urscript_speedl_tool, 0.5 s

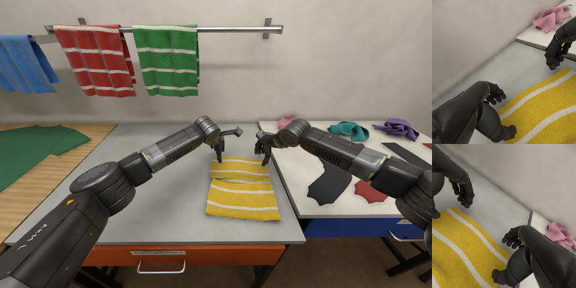R 194 459 513, -13 99 -2, -12 0 99, 61, tips 15 9 124, 21 84 125, 4 85 125, -13 85 122, -27 87 109. L 21 460 532, 13 99 -1, -12 0 -99, 61, tips 15 -9 124, 21 -84 125, 4 -84 125, -13 -85 121, -28 -87 109. Base. Head 0 30. Camera 681, 0 60 80, 100 0 0

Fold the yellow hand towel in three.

speedl(in_tool([-0.009, 0.028, 0.018, 0.00, 0.00, 0.00]), a=5) # right
rq_move(126) # right
set_thumb([-0.001, 0.015, 0.000]) # right
set_index([0.001, -0.014, -0.001]) # right
set_middle([0.000, -0.010, 0.000]) # right
set_ring([-0.001, -0.014, 0.000]) # right
set_little([0.000, -0.013, 0.000]) # right
speedl(in_tool([-0.009, -0.023, 0.017, 0.00, 0.00, 0.00]), a=5) # left
rq_move(127) # left
set_thumb([0.002, -0.015, 0.000]) # left
set_index([0.001, 0.013, 0.000]) # left
set_middle([0.000, 0.012, 0.000]) # left
set_ring([-0.001, 0.011, 0.001]) # left
set_little([0.001, 0.015, 0.000]) # left
set_base([0.000, 0.000, 0.000])
set_head([0.00, 0.00])
